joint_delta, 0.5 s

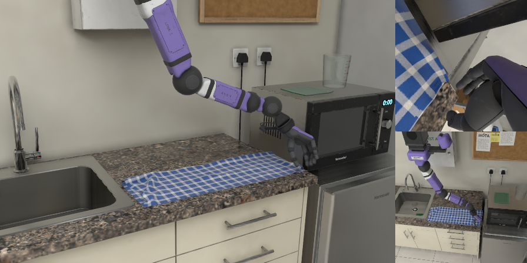R joints 8 16 61 25 -39 -40, 524 -182 942, -12 -48 -87, 99 -3 -12, 40, tips 15 20 122, 21 75 123, 4 75 123, -13 75 119, -28 77 107. Torso joints 551. Base. Camera -484 -1159 1451, 48 83 -28, 87 -50 1

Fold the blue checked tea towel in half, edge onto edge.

R478508446522549485501t500500500i500500500m500500500r500500500l500500500 B500500500
